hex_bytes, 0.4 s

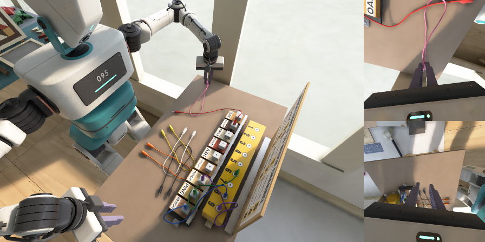R -229 617 115, 19 97 18, -67 0 74, 33. L 110 708 791, 1 98 19, -100 -1 8, 12. Base. Camera 788, -3 80 60, 100 4 0

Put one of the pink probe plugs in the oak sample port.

800800800800800800BEFB6D56C5A5818DB95F9FFF800800800
